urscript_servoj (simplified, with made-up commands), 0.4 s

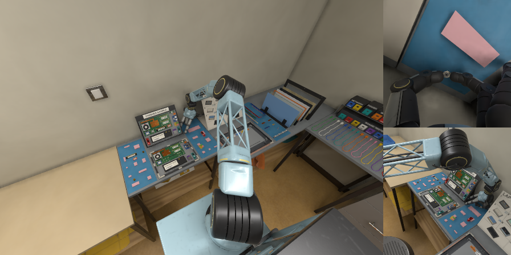R joints 34 70 31 70 -34 46 -125, 862 -227 8, 6 8 -100, -59 81 3, 12, tips 0 -19 158, 30 124 158, 0 16 160, -30 124 157. Torso joints 564. Base. Camera 12 168 936, 62 -30 -72, -44 -90 0
servoj([0.5953, 1.2289, 0.5370, 1.2224, -0.5869, 0.8066, -2.1736])
rq_move(235)
set_thumb([0.000, -0.019, 0.158])
set_index([0.030, 0.124, 0.158])
set_middle([0.000, 0.016, 0.160])
set_ring([-0.030, 0.124, 0.157])
set_torso([0.564])
set_base([0.000, 0.000, 0.0000])

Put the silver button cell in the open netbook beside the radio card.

rq_move(255)
set_thumb([0.000, -0.017, 0.157])
set_index([0.030, 0.116, 0.164])
set_middle([0.000, 0.013, 0.159])
set_ring([-0.030, 0.119, 0.162])
set_base([0.000, 0.000, -0.0001])
